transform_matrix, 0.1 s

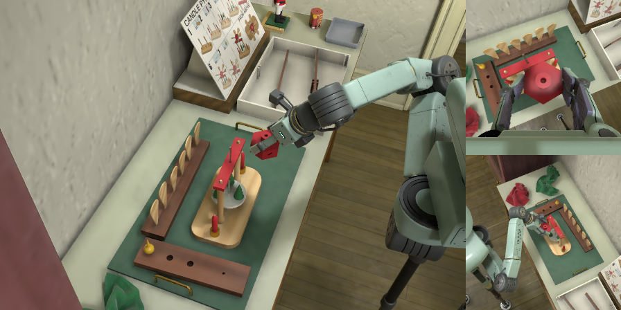R 558 -188 1065, 45 -35 -82, -61 -79 0, 64. Base. Camera 589 618 1910, 4 -66 -75, -100 -9 3
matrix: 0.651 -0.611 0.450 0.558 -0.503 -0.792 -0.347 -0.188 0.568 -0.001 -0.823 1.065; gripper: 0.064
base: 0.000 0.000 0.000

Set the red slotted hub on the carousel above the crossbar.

matrix: 0.713 -0.490 0.501 0.575 -0.401 -0.871 -0.282 -0.171 0.575 0.000 -0.818 1.072; gripper: 0.055
